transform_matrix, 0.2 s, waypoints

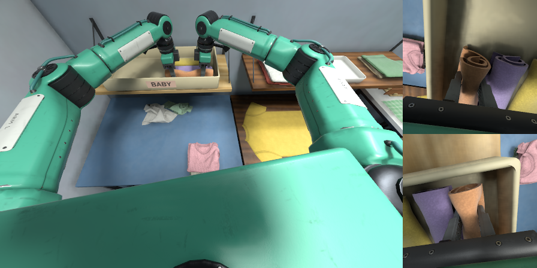R 713 -129 369, 0 8 -100, -99 15 2, 27. L 730 11 371, -1 -8 -100, 99 -15 0, 27. Base. Camera 123 -13 807, 49 -9 -87, -18 -98 0
right matrix: -0.152 -0.988 -0.002 0.713 -0.985 0.151 0.084 -0.129 -0.082 0.015 -0.997 0.369; gripper: 0.027
left matrix: 0.147 0.989 -0.012 0.730 0.986 -0.147 -0.083 0.011 -0.083 0.000 -0.997 0.371; gripper: 0.027
base: 0.000 0.000 0.000

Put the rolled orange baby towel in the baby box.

right matrix: -0.157 -0.987 0.040 0.713 -0.984 0.159 0.076 -0.129 -0.081 -0.027 -0.996 0.365; gripper: 0.026
left matrix: 0.150 0.988 0.030 0.730 0.985 -0.147 -0.090 0.011 -0.085 0.043 -0.995 0.368; gripper: 0.026
base: 0.000 0.000 0.001
